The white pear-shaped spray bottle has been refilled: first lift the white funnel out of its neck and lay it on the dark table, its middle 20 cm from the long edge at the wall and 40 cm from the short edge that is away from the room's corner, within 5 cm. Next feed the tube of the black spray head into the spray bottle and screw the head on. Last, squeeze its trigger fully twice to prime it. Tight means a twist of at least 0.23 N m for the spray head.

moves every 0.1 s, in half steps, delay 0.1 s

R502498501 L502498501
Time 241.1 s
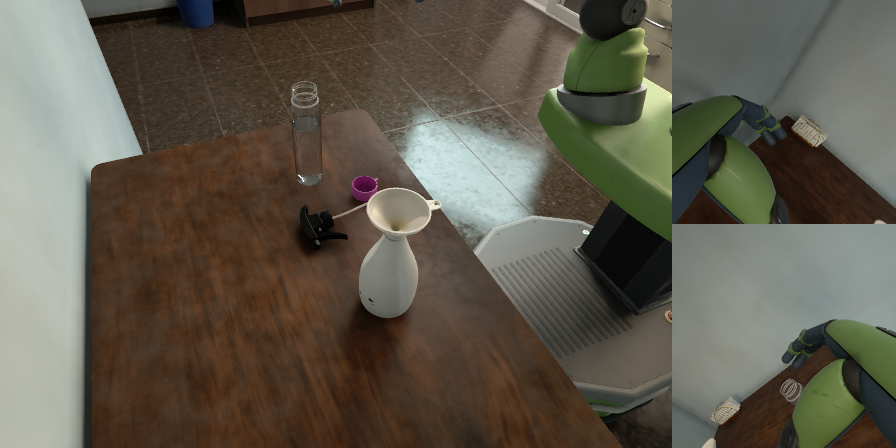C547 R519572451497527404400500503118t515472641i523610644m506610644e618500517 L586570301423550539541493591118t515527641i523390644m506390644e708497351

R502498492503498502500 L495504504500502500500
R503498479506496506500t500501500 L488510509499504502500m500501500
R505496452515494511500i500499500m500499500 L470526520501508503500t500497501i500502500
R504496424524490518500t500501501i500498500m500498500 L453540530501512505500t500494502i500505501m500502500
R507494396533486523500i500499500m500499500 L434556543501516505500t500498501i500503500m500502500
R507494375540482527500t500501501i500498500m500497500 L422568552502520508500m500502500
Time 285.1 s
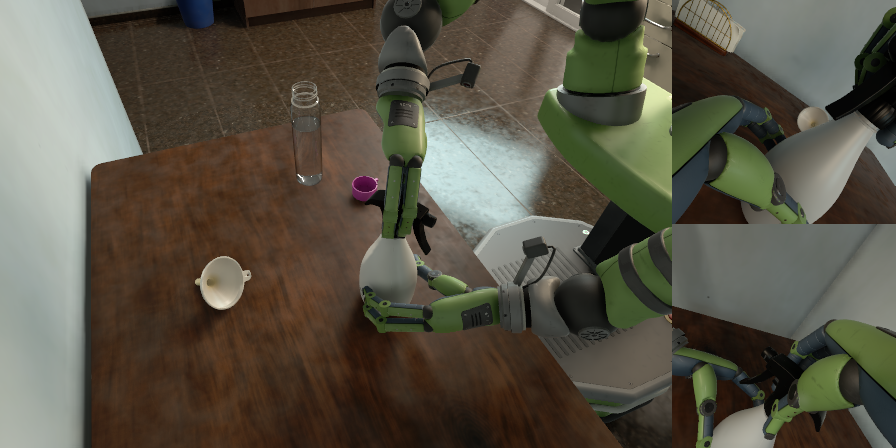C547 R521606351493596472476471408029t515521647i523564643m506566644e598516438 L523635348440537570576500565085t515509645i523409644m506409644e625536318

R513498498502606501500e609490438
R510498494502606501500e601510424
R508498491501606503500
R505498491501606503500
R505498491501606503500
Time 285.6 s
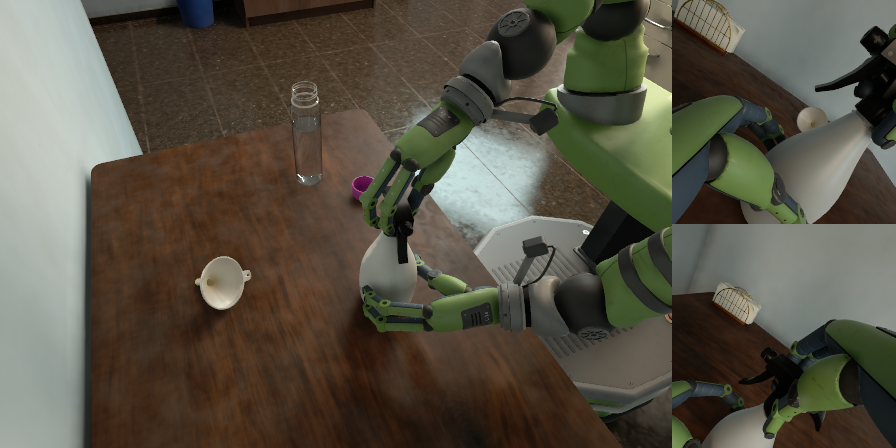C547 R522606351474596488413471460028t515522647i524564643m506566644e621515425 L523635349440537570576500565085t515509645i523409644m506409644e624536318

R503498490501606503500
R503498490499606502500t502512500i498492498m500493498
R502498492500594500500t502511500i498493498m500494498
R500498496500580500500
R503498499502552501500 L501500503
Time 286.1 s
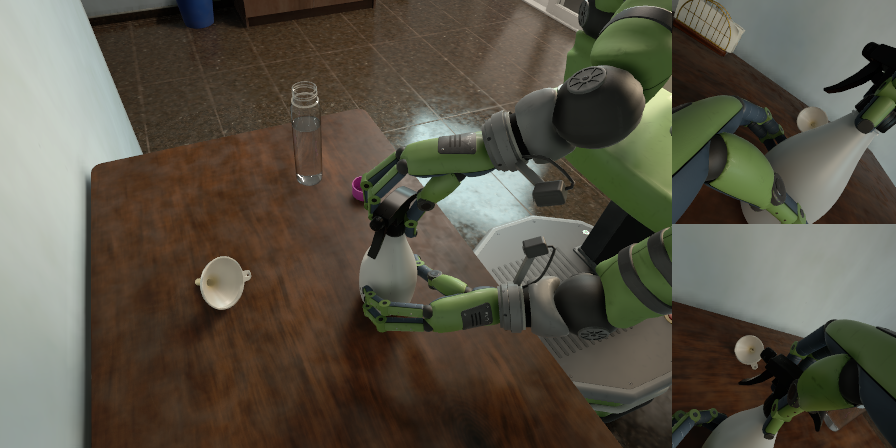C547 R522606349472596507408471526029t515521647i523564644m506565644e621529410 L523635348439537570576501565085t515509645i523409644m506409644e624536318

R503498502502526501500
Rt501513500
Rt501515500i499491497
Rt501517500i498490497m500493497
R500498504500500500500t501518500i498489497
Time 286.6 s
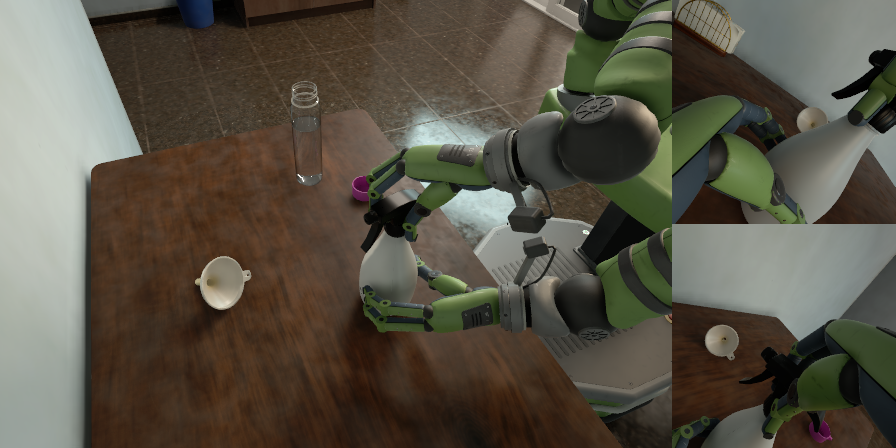C547 R523606349474596514416471546028t516521647i523564644m506565644e617539404 L523635348439537570576501565085t514509644i523409644m506409644e624536318

Rt501512500i499492498m500495498
Rt500503500i500498499m500499500
Rt500499500i500501500m500501500 Lt502482504
Rt500499500i500501500m500501500
Rt500498500i500501500m500502500
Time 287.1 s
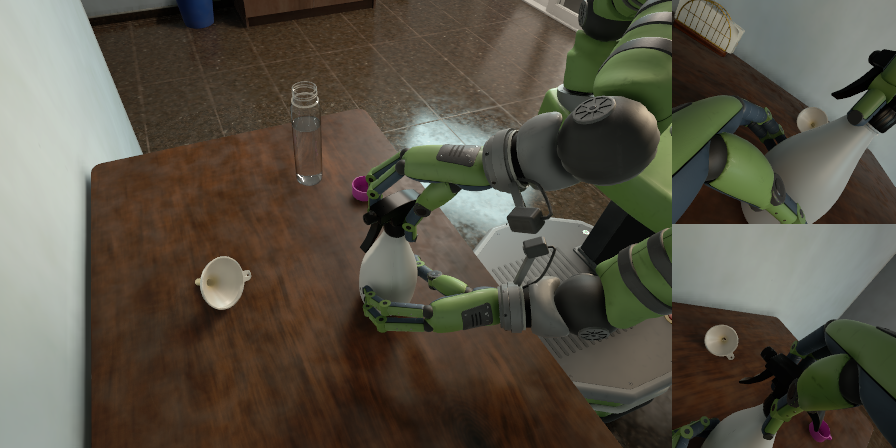C547 R522606349475596514416471547031t516520647i524566644m506567644e617539404 L523635348439537570576501565085t515508645i523409644m506409644e624536318

Rt500498500i500502500m500502500
Rt500493500i499505500m500505500
Rt499492499i499505499m500502499
R501496503i499503499
Rt499498500i500499500
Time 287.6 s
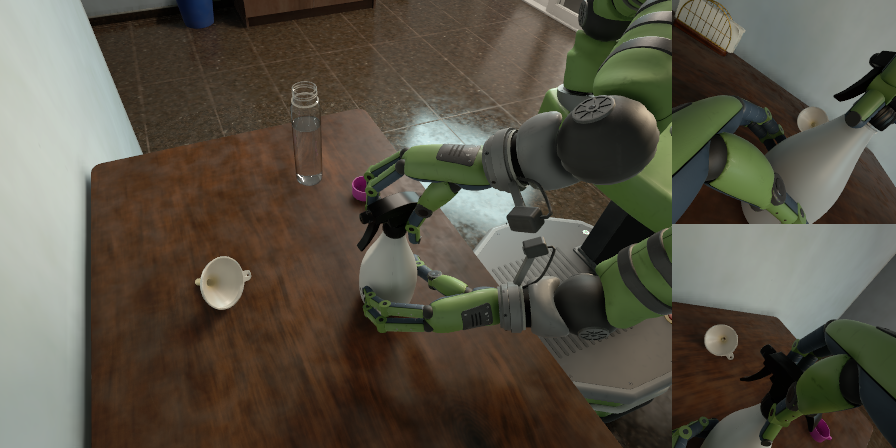C547 R522606349475596514416471546044t516512646i523572644m506571644e617539404 L523635348439537570576501565084t515508645i523409644m506409644e624536318

R501496503500494500500
R501498505500474500500
R500498507500448500500
R502498513500422500500e524402571
R502498513500404500500e513396590
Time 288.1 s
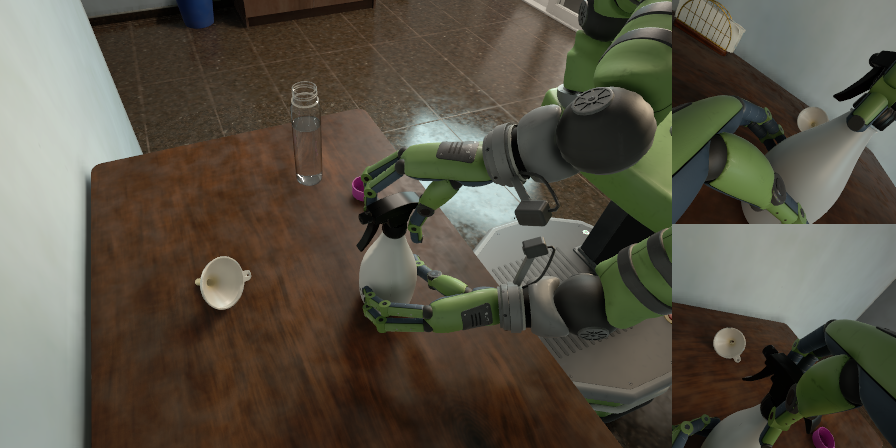C547 R522606349473596511411471535044t515512647i523570644m506570643e619533407 L523635348439537570576500565084t515508645i523409644m506409644e624536318

R504498514498392499500t500499500i500499500
R505500512499386497500t500503500i500497499m500499500
R503502515499386497500t500507501i500495499m500498500
R500502516499386497500t500500499i500501500m501500500
R496502514498386499500m500501500
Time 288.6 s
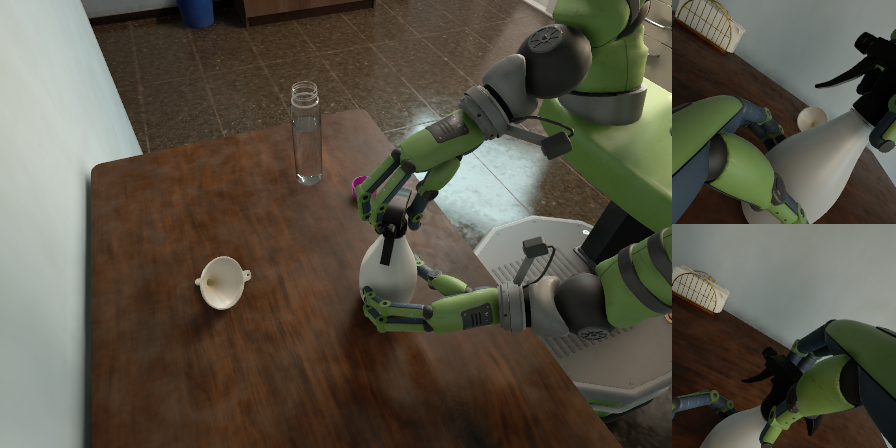C547 R522606350474596487416471454038t515515647i523567643m506569643e617513429 L523635348439537570576500565084t515508645i523409644m506409644e624536318

R493498512498384499500e384500574
R490498510498384499500t500498500
R487496511499382497500
R485498510501384498500
R486500508501388498500
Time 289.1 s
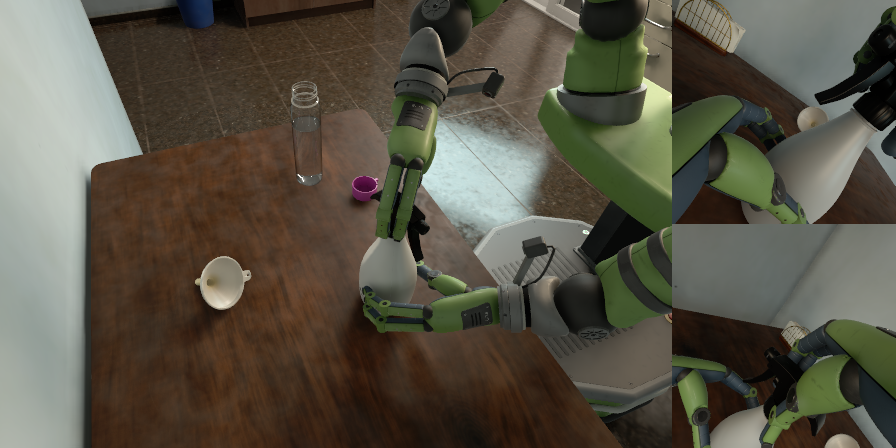C547 R522606351494596471482471406043t515512646i523570644m506570643e594518438 L523635348439537570576500565084t515508645i523409644m506409644e624536318

R485502505501398498500
R486502504499410497500
R489502503501430498500t500504500i500496500m500496500
R494500503500458500500t500510500i500490500m500490500
R501498503500480500500t500512500i500488500m500489500 L502498501
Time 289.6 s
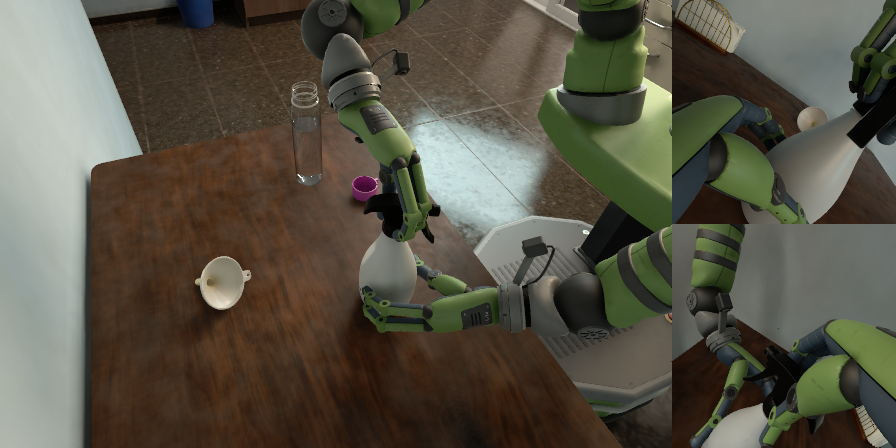C547 R520606351514596475546471416039t515514646i523568644m506568643e575540433 L523635349439537570576501565084t515508645i523409644m506409644e624536318

R501498503t500501501i500500499m500501500 Lt499482504m500510499
Rt500505501i499497498m500501499
Rt500512501i498493496m500498497
R501500503500510500500t500514500i498490496m500495497
R502498504498528499500t501515500i498487496m500493498
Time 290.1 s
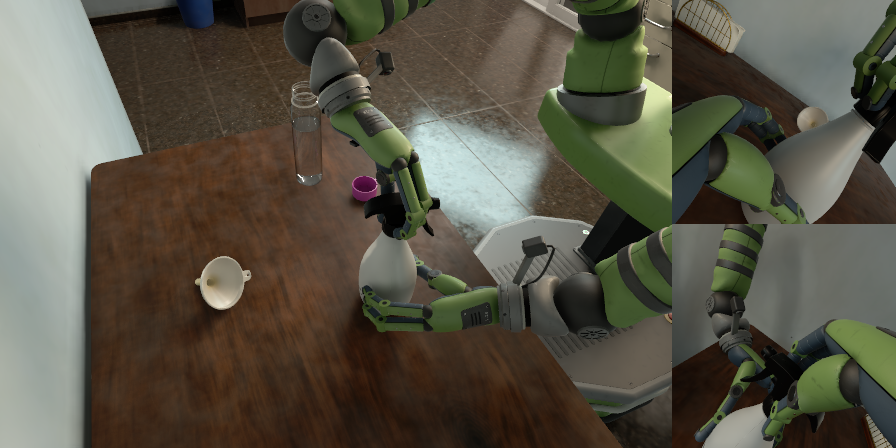C547 R520606351515596476550471418030t515521647i523566644m506566643e574542433 L523635349439537570576500565083t515506646i523409644m506409644e624536318

R507498504498550499500 Lt500485503
R510498503499574502500t502512500i499488497
R512498503499588502500t501508500i499491498m500495499
R514498504499598502500
R514498504500602500500t501511500
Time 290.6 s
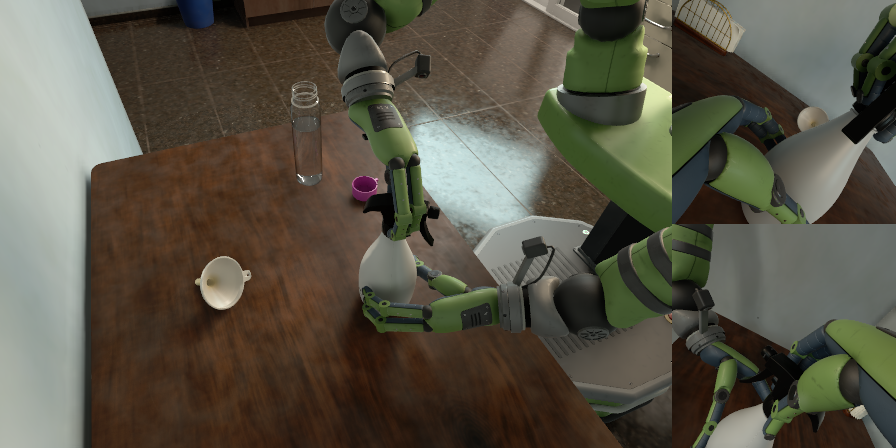C547 R521606351503595470508470405029t514520647i523564644m506565643e589521438 L523635348440537570576500565082t515506646i523409644m506409644e624536318

R512498503502604501500t502514500i499490497m500495498
R512498500502604501500t502516500e594456485
R510498499502602501500i498489496e601476457
R511498497502598501500m500494498e611498428
R509498496501586503500e600514422
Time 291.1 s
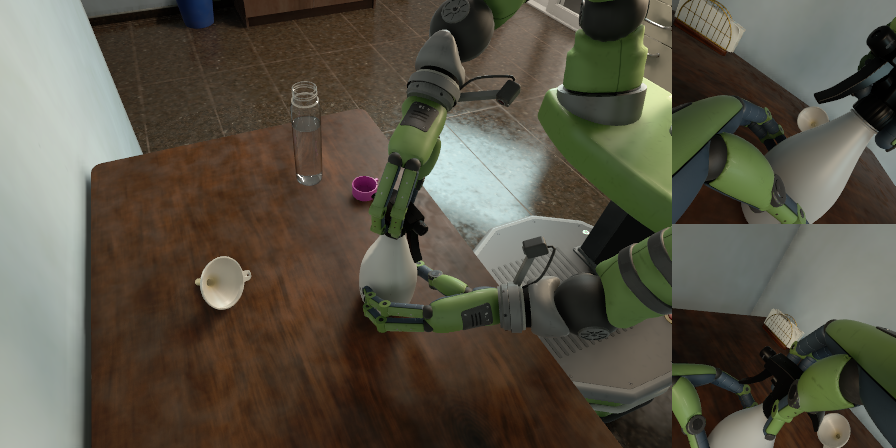C547 R522606351484596476444471422029t514521647i524564644m506565643e606512437 L523635348440537570576500565082t515506646i523409644m506409644e624536318

R507498495501570503500e575520434
R504498498501542503500e539516460
hold
hold
R502498501500502500500
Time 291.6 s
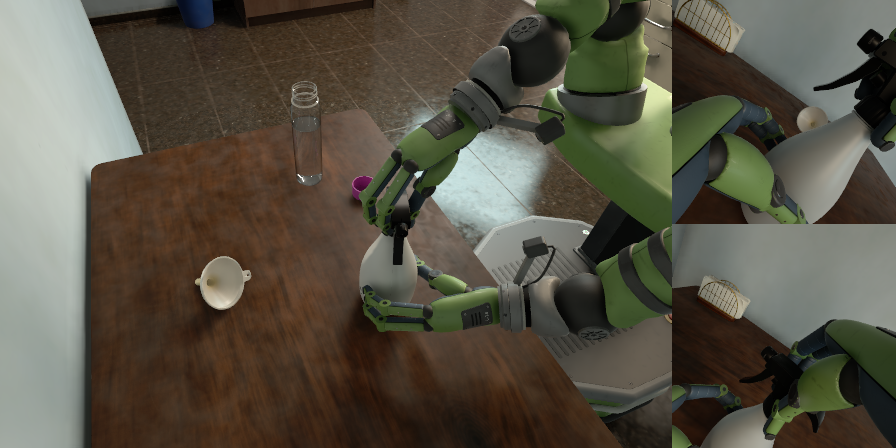C547 R522606351474596487415471455029t514521647i523564644m506565643e621514426 L523635349440537570576500565083t515507646i523409644m507409644e624536318

Rt503513500i499490497m500495498
Rt503515500i499489496m500494498
Rt502513500i499490497m500495498
Rt502515500i498489496m500494498
R501498503499504502500
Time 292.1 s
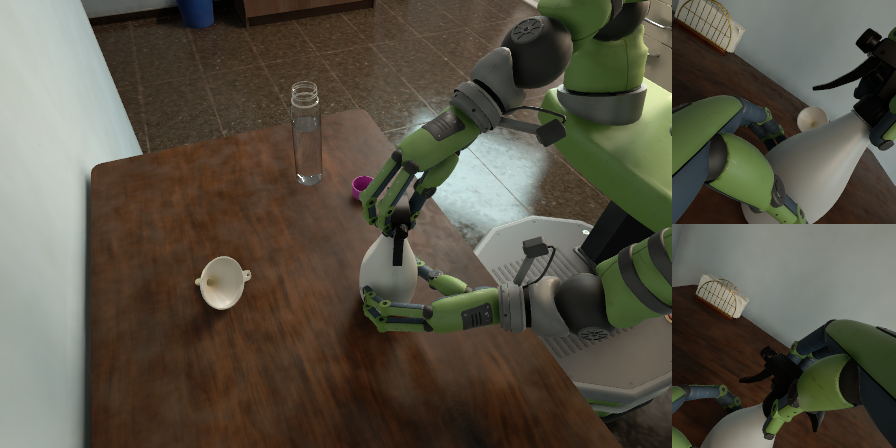C547 R522606351474596487415471456029t515521647i524564644m506565643e621514426 L523635348440537570576500565083t515507646i523409644m506409644e624536318

R502498501499512502500t502513500i498490497m500495498
R503498499499522502500t502515500i498489496 Lt501485502
R501498498500530500500t502512500i498490497
R501498498498536499500t502509501i499492498m500496499
R501498498500540500500
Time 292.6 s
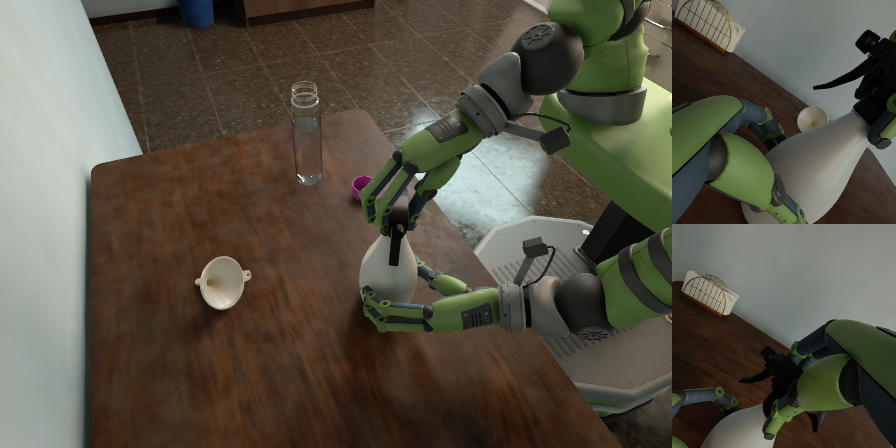C547 R522606350472596489411471465029t515521647i523564644m506565643e623516423 L523635348440537570576500565084t514508645i523409644m506409644e624536318

R503498499499540502500
R504498498499540502500t501509500
R503498499500540500500t501511500i498491497
R501498498500540500500t502513500i498490497m500495498
R501498498500540500500t504515500i498489497
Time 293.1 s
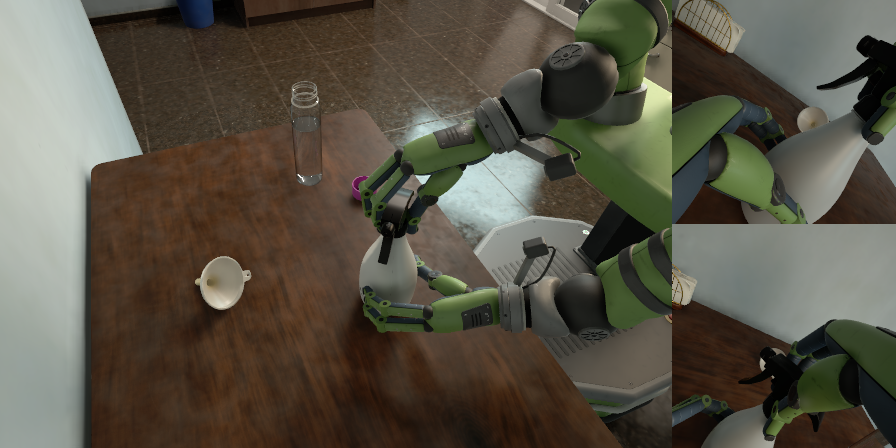C547 R522606350471596499404471496029t513521647i524564644m506565644e624522416 L523635348440537570576500565085t514509645i523409644m507409644e624536318

R501498498499540502500m500494498
R501498498500540500500t505515500
R501498498500540500500 Lt502483504i499512499m499510499
R500498500500536500500
R501496498500528500500
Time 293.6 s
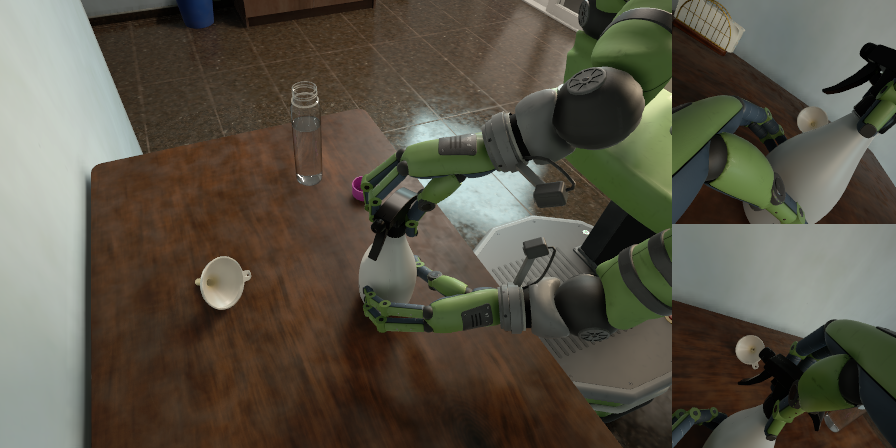C547 R522607349472596506407471522028t513521647i524564644m506565644e622529410 L523635348440537571576500565083t514507645i523410644m507409645e624536318

R502496501500520500500
R502498501499516502500t508515500
R502498501499514502500
R502498501500514500500
R501498503500514500500
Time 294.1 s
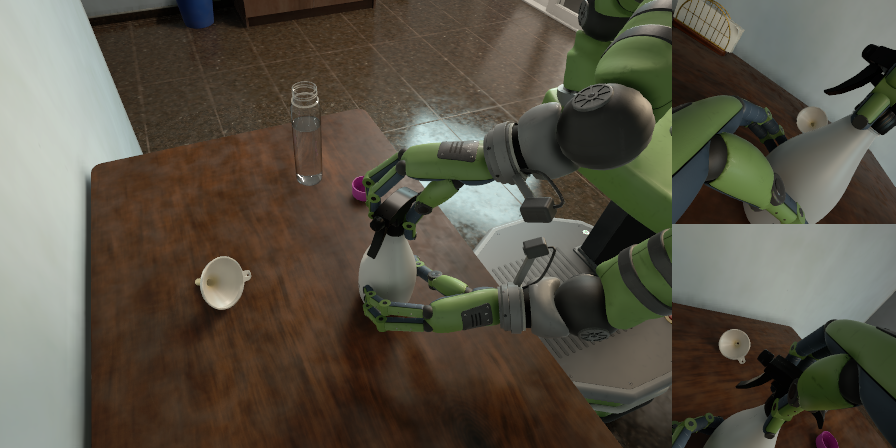C547 R522606349473596511411471536027t515522647i524563644m506566644e620534406 L523635348440537571576501565082t514507645i523410644m506409645e624536318

R501498503500512500500
R501498503500510500500 Lt503485503m499510498
R501498503500510500500
R502498504500510500500
R503498502499510502500
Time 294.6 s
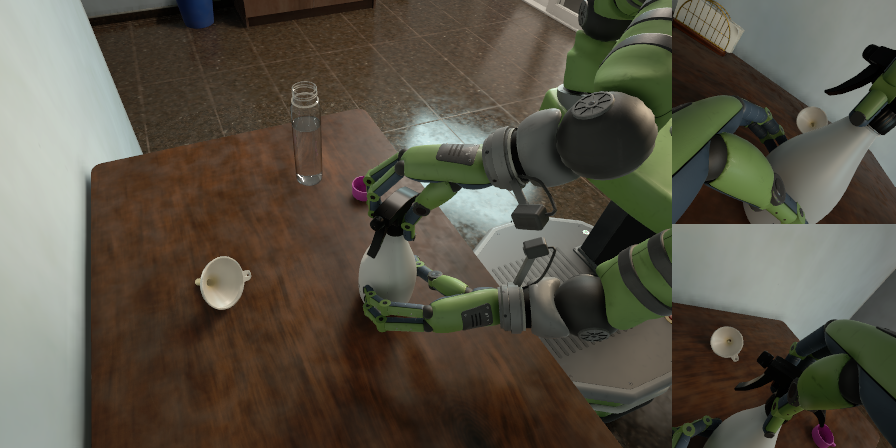C547 R522606349474596514415471543027t515522647i524563644m506566644e618538404 L523635348440537571576501565082t515507645i524410644m506409645e624536318

R502498504499508502500
R501498503500498500500t504513501m500491497 L501498503500500500500
hold
hold
hold
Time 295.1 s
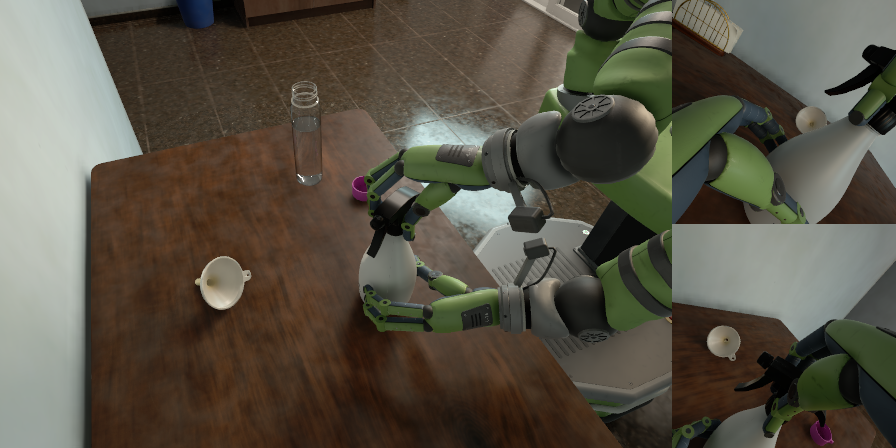C547 R522606349474596514415471544027t515522647i524562644m506566644e618538404 L523635349440537571577501564082t515507645i523410644m506409644e624536318

hold
R501498503500510500500
R501498503500520500500
R500498500499528502500
R497498501499530502500
